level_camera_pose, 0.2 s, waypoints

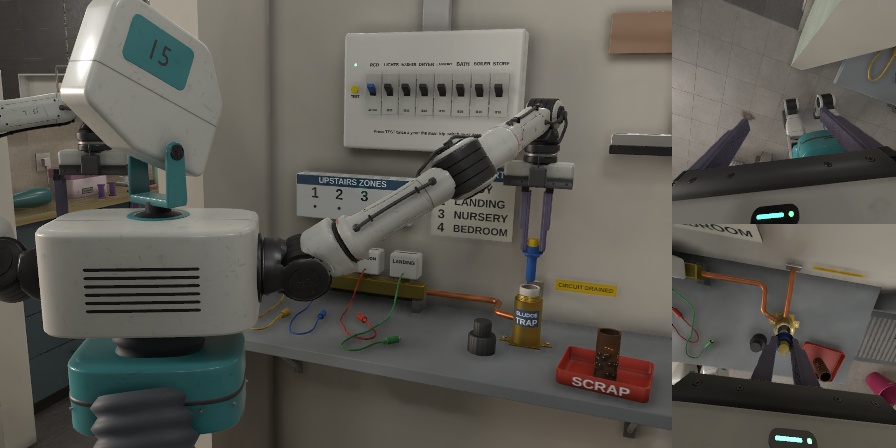R 402 290 1211, 0 100 0, 93 0 -37, 24. L -475 276 1222, 0 100 0, 100 0 8, 128. Base. Camera 501, 0 20 98, 100 -1 0
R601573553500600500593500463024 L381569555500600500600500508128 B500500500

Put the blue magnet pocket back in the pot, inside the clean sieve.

R601575553501600503593500463000
